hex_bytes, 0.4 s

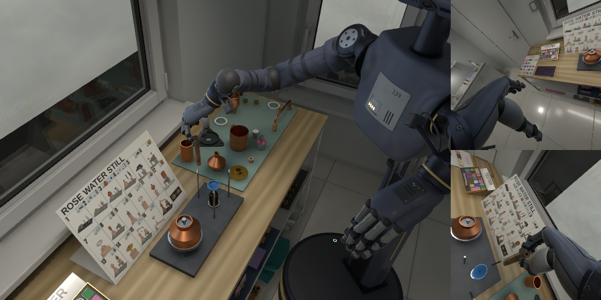R -82 781 933, 0 100 0, -98 0 -19, 6, tips 14 35 124, 24 56 125, 6 55 125, -10 43 56, -22 42 51. L 280 557 409, 0 100 0, 94 0 33, 96, tips 15 12 123, 21 -106 124, 4 -106 125, -13 -107 122, -28 -104 102. Base. Camera 1077, 1 66 75, 100 -2 0

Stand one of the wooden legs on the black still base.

8768287F78058077E2FFF800800800800800800800800800800800800800800800800800800800800800000800800800800800800800800800800800800800800800800800800
